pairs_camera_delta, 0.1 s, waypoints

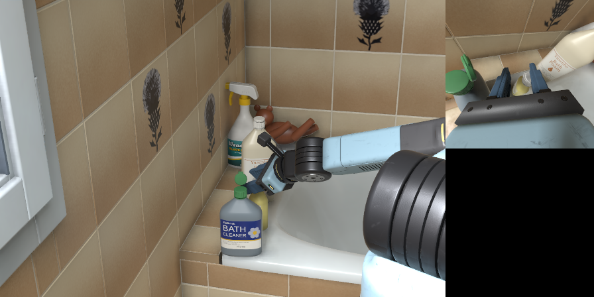R 70 79 1634, -57 24 79, 45 -70 55, 41. Camera 909, -3 -91 -42

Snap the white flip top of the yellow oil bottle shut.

position x=+12 y=-8 z=-12 rotation rx=-0.5 ry=+0.4 rz=-0.2 grip=+17
